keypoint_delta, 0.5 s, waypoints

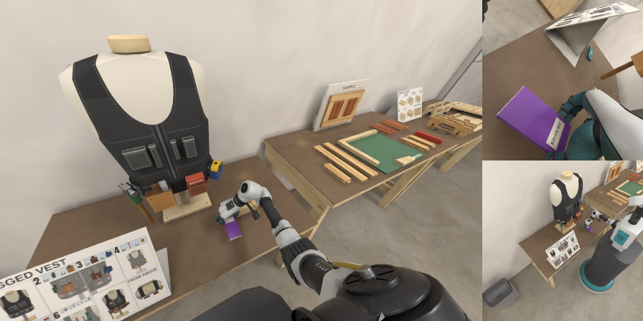R -63 728 427, -7 98 18, -91 1 -41, 53, tips 15 8 124, 24 76 125, 6 75 125, -9 40 59, -21 39 54. Base. Head -25 39. Camera 802, 0 64 77, 100 0 0

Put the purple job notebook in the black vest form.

R532380476481485536507490552t501523497i499488498m500489497r499501497l500501498 B500500500 E499500
